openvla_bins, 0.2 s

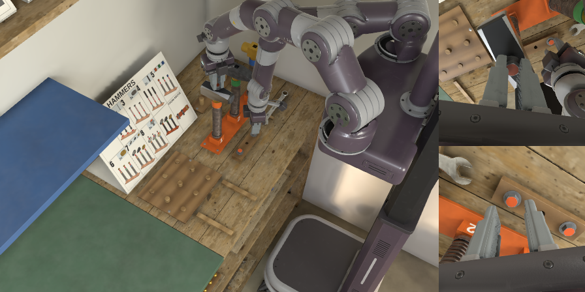R 127 -72 1815, -1 54 84, 11 84 -53, 32. L -7 -202 1625, -1 61 79, 92 -30 25, 15. Base. Camera 1452, 1 -62 -79

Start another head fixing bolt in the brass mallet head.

127 130 132 128 155 162 87 128 128 128 128 128 128 31 128 128 128
